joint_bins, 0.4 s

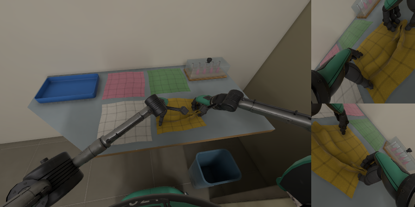R joints 29 72 -52 111 43 -40 35, 460 -291 15, 1 0 -100, 97 24 1, 26, tips 16 29 123, 21 70 125, 4 71 125, -13 66 122, -28 68 109. L joints 38 6 -61 88 7 -71 43, 474 -108 14, 2 -1 -100, -94 35 -2, 96, tips 15 12 123, 21 -105 125, 4 -106 125, -13 -105 121, -28 -101 104. Torso joints 306. Base. Head -9 46. Camera 107 -12 539, 64 -10 -76, -15 -99 1

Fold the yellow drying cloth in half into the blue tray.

128 128 128 128 128 128 128 81 128 128 128 128 128 128 128 128 128 128 128 128 128 128 128 128 128 128 128 128 128 128 187 128 110 131 128 137 130 128 131 129 128 133 128 128 131 129 128 128 128 128 128 128
